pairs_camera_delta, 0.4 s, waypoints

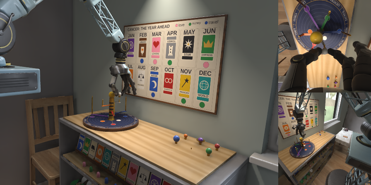R -120 -1 1264, -5 99 16, 76 -7 65, 15, tips 0 -20 175, 30 97 175, 0 19 178, -30 97 175. Camera 1301, 5 -99 -16

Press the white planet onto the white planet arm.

position x=-1 y=+15 z=+2 rotation rx=+0.2 ry=+0.3 rz=+0.0 grip=-15 thumb thumb_x=+0 thumb_y=+22 thumb_z=-10 index index_x=+0 index_y=-2 index_z=+1 middle middle_x=+0 middle_y=-36 middle_z=-19 ring ring_x=+0 ring_y=-1 ring_z=+1
